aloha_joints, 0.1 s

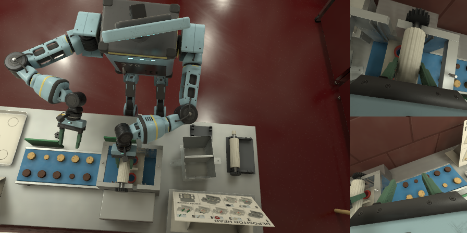R joints 109 61 -94 130 -148 79 86, 541 -281 330, 80 -13 -58, -16 -99 0, 68. L joints 90 3 -72 77 -140 89 66, 601 -30 231, 48 0 -87, 0 -100 0, 53. Torso joints 457. Base. Camera 887 139 1506, -41 4 -91, -6 100 7
[1.578, 0.060, -1.265, 1.351, -2.447, 1.557, 1.153, 0.49, 1.911, 1.062, -1.633, 2.260, -2.576, 1.372, 1.494, 0.62, 0.457, 0.000, 0.000, 0.000]

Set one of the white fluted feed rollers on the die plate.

[1.549, 0.061, -1.285, 1.337, -2.471, 1.522, 1.158, 0.40, 1.910, 1.062, -1.634, 2.261, -2.576, 1.373, 1.494, 0.62, 0.457, 0.000, 0.000, 0.000]
